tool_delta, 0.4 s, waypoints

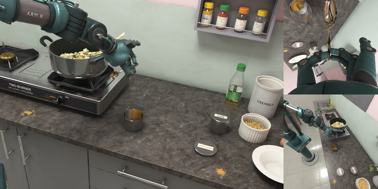R -3 471 965, 53 67 51, -18 -50 85, 1, tips 0 -14 129, 35 82 143, 12 6 131, -12 6 130, -35 85 142. Camera 749, 3 53 85, 100 -6 0

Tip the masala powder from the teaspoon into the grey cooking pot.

R498442572522501496499t500505496i500500500m500497499r500498500l500500500
